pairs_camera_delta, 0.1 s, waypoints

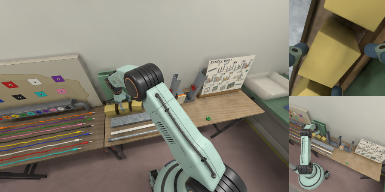R -169 66 817, 9 63 77, -11 -77 63, 88, tips 0 -53 146, 45 26 146, -44 26 146. Base. Head -12 50. Camera 759, 0 -64 -77

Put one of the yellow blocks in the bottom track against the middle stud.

position x=+0 y=+1 z=+2 rotation rx=-0.3 ry=-0.3 rz=-0.6 grip=-7 thumb thumb_x=+0 thumb_y=-3 thumb_z=+0 index index_x=-6 index_y=-4 index_z=+0 middle middle_x=+6 middle_y=-3 middle_z=+0 | base forward=+0 left=+0 turn_left=+0.0 | head pan=+0.6 tilt=+0.0
